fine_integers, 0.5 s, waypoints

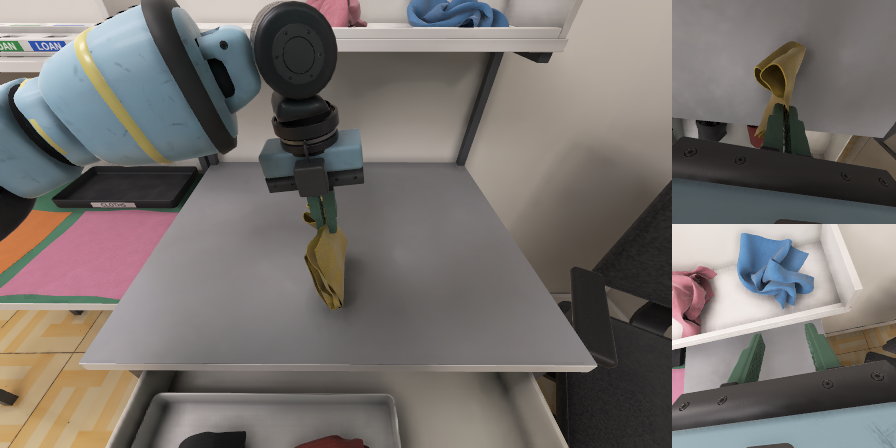R 690 -230 574, 71 0 -71, 0 -100 0, 50. L 528 13 268, -1 -13 -99, -1 -99 13, 4. Base. Head 0 42. Camera 242 0 523, 74 0 -67, 0 -100 0
68970,-23035,57407,-29004,66,-12047,5010,52824,1343,26774,30104,-211,-178,414,0,0,0,16,7322

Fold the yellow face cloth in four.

68964,-23036,57411,-29002,65,-12049,5010,47488,-5926,27069,27940,632,-241,654,-12,2,0,16,7317
